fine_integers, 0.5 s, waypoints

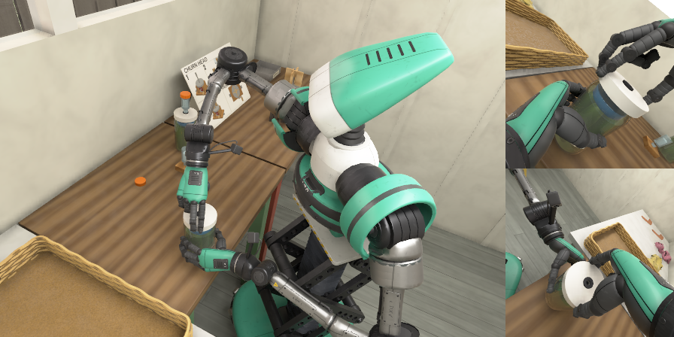R 391 -73 173, -2 0 -100, 34 94 0, 85, tips 14 -3 125, 24 98 127, 6 96 125, -10 40 60, -21 40 54. L 388 -67 85, 11 -97 -24, -99 -12 0, 85, tips 15 1 125, 21 -99 125, 4 -100 125, -13 -98 122, -28 -96 106. Base. Camera 538 568 880, -32 -71 -63, -94 32 11
39117,-7302,17259,-5367,-30797,-13,8463,1442,-260,12460,2353,9760,12671,585,9647,12508,-956,4027,5978,-2090,4010,5424,38761,-6656,8513,14791,-13133,11592,8536,1543,88,12473,2109,-9930,12530,404,-9965,12550,-1271,-9834,12173,-2809,-9596,10645,0,0,0

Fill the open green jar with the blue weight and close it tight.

38927,-7237,17059,-17624,-25803,232,7029,1726,2845,12460,2245,8745,12845,595,8150,12436,-1003,4159,5663,-2130,4178,5084,38751,-6745,8505,14813,-13084,11579,7065,1544,-4312,11974,2085,-7842,12737,387,-8655,12573,-1181,-9156,12260,-2808,-9592,10648,10,18,11
